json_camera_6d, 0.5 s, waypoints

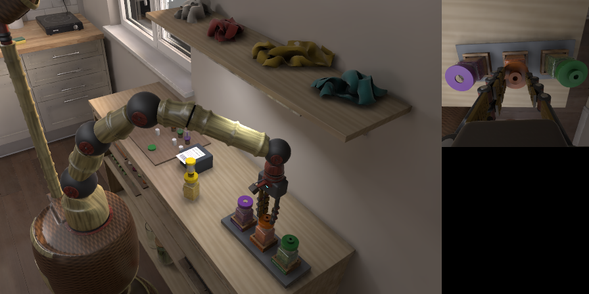R 163 236 1269, -3 80 60, 60 49 -63, 38. Base. Camera 1112, 2 -80 -60
{"arm": {"position": [0.163, 0.236, 1.269], "rotation": [0.796, -0.349, 0.494, 0.604, 0.494, -0.625], "gripper": 0.038}, "base": [0.000, 0.000, 0.000]}

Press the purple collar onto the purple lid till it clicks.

{"arm": {"position": [0.140, 0.200, 1.285], "rotation": [0.788, -0.355, 0.502, 0.615, 0.490, -0.618], "gripper": 0.041}, "base": [0.000, 0.000, 0.000]}
